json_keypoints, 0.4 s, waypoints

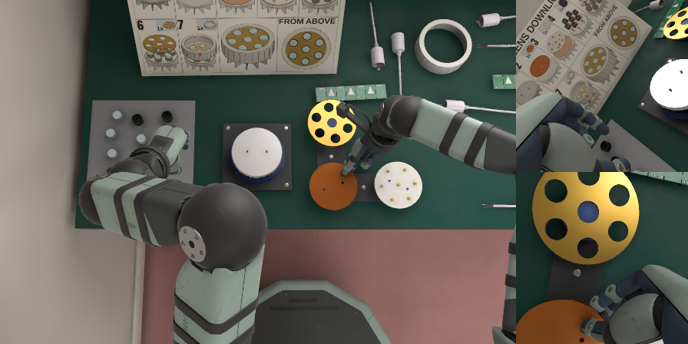R 456 -46 34, -60 51 -62, 47 -40 -79, 1, tips 12 30 104, 20 43 106, 5 43 104, -9 34 54. L 450 270 163, -3 -6 -100, -97 25 2, 19, tips 13 -17 104, 13 -62 105, 6 -37 62, -8 -34 56. Base. Camera 202 140 1106, 23 -1 -97, -1 -100 1
{"right": {"points": [527.4, -107.7, 108.1, 450.8, -41.9, 42.4, 460.6, -50.2, 26.0], "thumb": [12.2, 29.9, 104.4], "index": [19.8, 43.5, 106.0], "middle": [5.4, 43.3, 104.3], "ring": [-8.7, 33.7, 53.8]}, "left": {"points": [454.0, 277.3, 282.4, 431.1, 274.8, 163.0, 469.1, 264.8, 162.4], "thumb": [12.5, -17.4, 104.1], "index": [13.0, -61.5, 104.7], "middle": [5.5, -36.9, 61.9], "ring": [-8.4, -33.7, 56.0]}, "base": [0.0, 0.0, 0.000]}

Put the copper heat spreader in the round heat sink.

{"right": {"points": [526.1, -106.3, 112.5, 449.8, -40.6, 46.4, 459.4, -48.7, 30.4], "thumb": [13.7, 40.3, 100.6], "index": [18.7, 41.3, 103.8], "middle": [4.7, 39.4, 102.0], "ring": [-8.8, 33.7, 50.3]}, "left": {"points": [454.1, 277.2, 282.4, 431.2, 274.7, 163.0, 469.1, 264.8, 162.4], "thumb": [12.7, -17.0, 104.2], "index": [13.0, -61.7, 104.8], "middle": [5.6, -36.8, 62.7], "ring": [-8.4, -33.0, 55.4]}, "base": [0.0, 0.1, 0.000]}
